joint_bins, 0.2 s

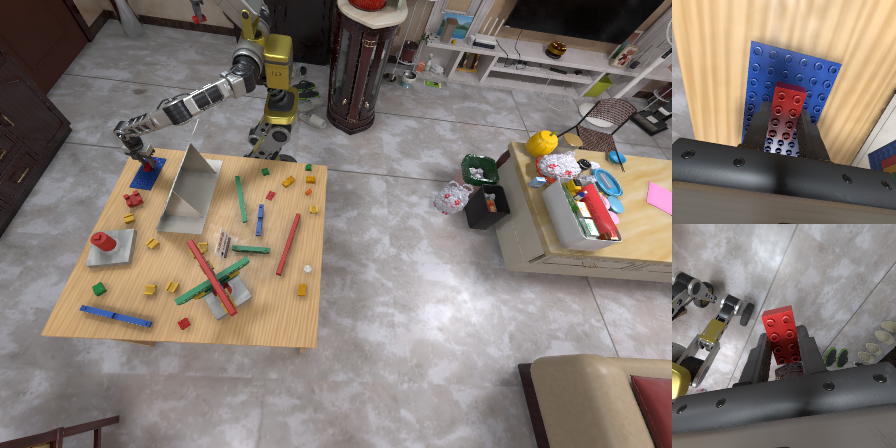R joints 127 66 -108 107 -71 101 0, 389 -320 318, 0 0 -100, 64 -77 0, 30. L joints 88 50 -121 57 108 -62 90, 511 443 30, -1 0 -100, -100 6 1, 30. Torso joints 374. Base. Camera -284 1302 1174, -9 -48 -88, -99 -3 12

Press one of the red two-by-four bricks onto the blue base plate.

128 127 128 127 128 128 128 0 124 127 129 125 129 130 126 48 128 128 128 128
